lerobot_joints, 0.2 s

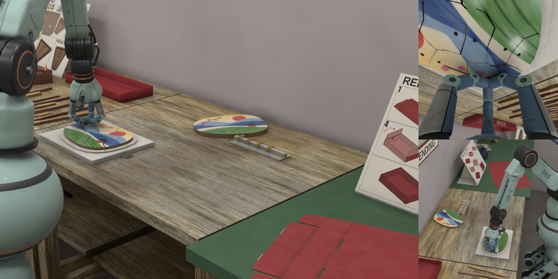R joints -38 34 120 -18 7 -54, 348 311 30, 16 19 -97, -33 94 13, 0, tips 0 -6 131, 5 4 131, -7 3 132. Torso joints 277. Base. Camera -548 -1307 660, 60 72 -35, 77 -64 1
{"j1.pos": -38.2, "j2.pos": 34.0, "j3.pos": 119.6, "j4.pos": -17.8, "j5.pos": 6.6, "j6.pos": -53.8, "grip.pos": 0, "thumb_x.pos": 0.0, "thumb_y.pos": -6.2, "thumb_z.pos": 131.1, "index_x.pos": 4.7, "index_y.pos": 4.1, "index_z.pos": 131.1, "middle_x.pos": -6.8, "middle_y.pos": 3.2, "middle_z.pos": 131.9, "t1.pos": 276.7, "forward.pos": 0.0, "left.pos": 0.0, "turn_left.pos": 0.0}

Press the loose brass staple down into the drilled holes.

{"j1.pos": -38.1, "j2.pos": 34.4, "j3.pos": 119.5, "j4.pos": -19.7, "j5.pos": 6.2, "j6.pos": -51.5, "grip.pos": 0, "thumb_x.pos": 0.0, "thumb_y.pos": 0.7, "thumb_z.pos": 127.2, "index_x.pos": -4.5, "index_y.pos": -2.7, "index_z.pos": 125.0, "middle_x.pos": 3.0, "middle_y.pos": -2.2, "middle_z.pos": 125.0, "t1.pos": 276.2, "forward.pos": 0.1, "left.pos": 0.0, "turn_left.pos": 0.0}
